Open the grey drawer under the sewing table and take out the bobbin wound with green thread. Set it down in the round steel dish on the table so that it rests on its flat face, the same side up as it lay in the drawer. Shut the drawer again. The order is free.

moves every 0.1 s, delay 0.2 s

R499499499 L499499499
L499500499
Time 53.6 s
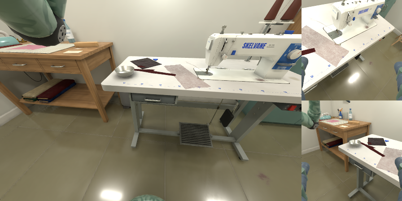C539 R580488262432507573573496568083t500451596i500549597e573518191 L509469333573550546562479425083t500550596i500451597e443500314

L500505501499498502500
L499514503496495505500
L498523505493492507500
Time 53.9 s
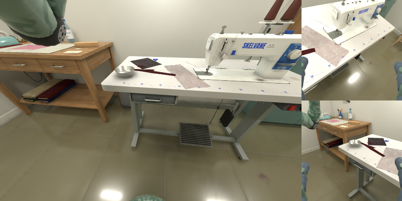C539 R580488262432507573573497568083t500451596i500549597e573518191 L509469333573550546562479425083t500550596i500451597e443500313

L497532507492489510500
L493541508491485514500e490499494
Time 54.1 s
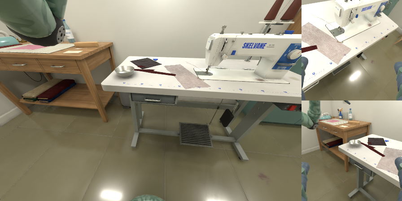C539 R580488263432507573573497568083t500451596i500549597e573518191 L509473334570554548566479428083t500550596i500451597e443500313

R500500498 L488549507490482517500e487497493
L482556505490480519500e487498491
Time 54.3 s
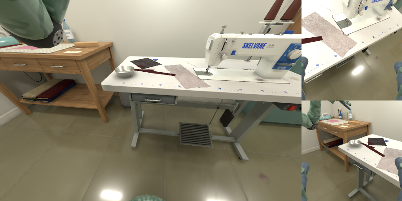C539 R580488263432507573573497568083t500451596i500549597e573518191 L509480336561562549573480435083t500550596i500451597e442501312

L475562501492477522500e486498490
L468564497495475523500e485496490
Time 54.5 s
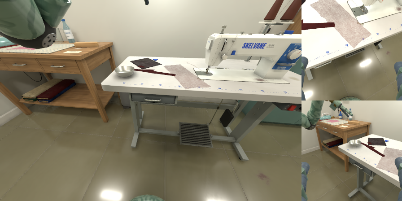C539 R580488262432507573573496568083t500451596i500549597e573518191 L506491338546573551583485447083t500550596i500451597e439501310

L466559498500477519500e486499488
L472551504507482512500e490504486
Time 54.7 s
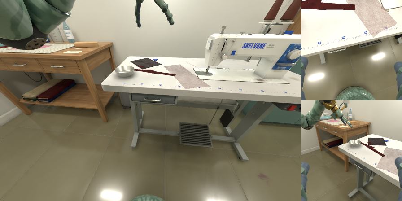C539 R580488262432507573573497568083t500451596i500549597e573518191 L500505339524582552593497463083t500550596i500451597e436501308

L482543511514488505500e493507486
L491536515518495501500e495510486
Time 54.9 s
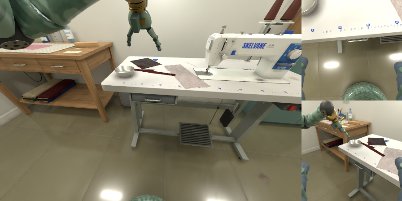C539 R580488262432507573573497568083t500451596i500549597e573518191 L493519338502584554597511480083t500550596i500451597e432500305

L495533514520501500500e497512484
L498531510522507501500e497513482
